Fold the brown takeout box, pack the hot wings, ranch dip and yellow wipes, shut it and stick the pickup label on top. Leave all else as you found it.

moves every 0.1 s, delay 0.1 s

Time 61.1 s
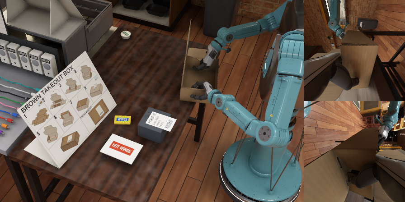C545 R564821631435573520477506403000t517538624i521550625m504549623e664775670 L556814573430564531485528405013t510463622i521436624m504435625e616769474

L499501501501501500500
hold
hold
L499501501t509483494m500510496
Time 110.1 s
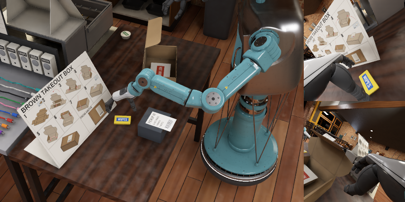C545 R530772679459584465412454491050t515514625i522579625m504579625e622739751 L473806540500600500600500500096t516509624i521398625m504397625e565767515

R500500500 L500500501
hold
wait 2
R491510519500507495500t500498500i499503500m500503500
R482519538500515489500i499502500
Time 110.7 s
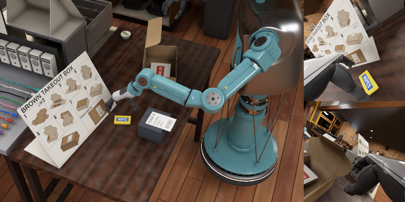C545 R530772679460585465411454492050t515514625i522579625m504579625e622739751 L473806540500600500600500500096t516509624i521398625m504397625e565767515

R475523542500518487500t500495500i500505500m500506500
R471521536500518488500t500498500i500502500m500502500
R467520528500518488500t500494500i500506500m500506500
R463518522500518488500t500498500i500502500m500502500
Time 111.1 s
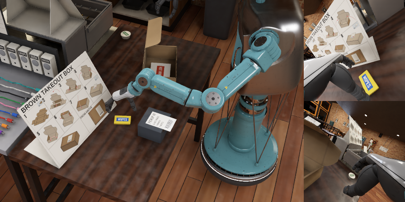C545 R520782697468591474406471516058t515511625i521583625m504584625e614743749 L473806540500600500600500500096t516509624i521398625m504397625e565767515

R457517513501517488500t500494500i500506500m500506500e452518483
R453515505502516489500t500497500i500502500m500502500
R445512497502514490500t500494500i500505500m500505500
R438511493503513490500t500497500i500503500m500503500
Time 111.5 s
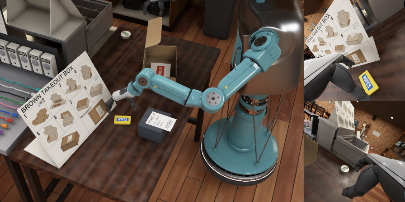C545 R501789702479596481408488538068t515505625i521588626m504588625e592751740 L473806540500600500600500500096t516509624i521398625m504397625e565767515

R438513492503512491500t500495500i500505500m500505500
R443517495503511492500
R453527503503508495500e460500453
R462536510503505497500i500501500m500501500
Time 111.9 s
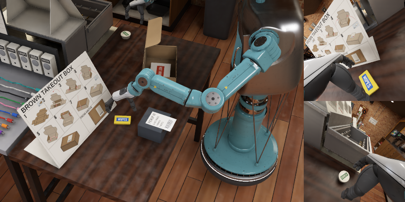C545 R477796700491599485415500553078t515500625i521593626m504593625e569753719 L473806540500600500600500500096t516509624i521398625m504397625e565767515

R476528510502503499500
R491513505
hold
R500500500
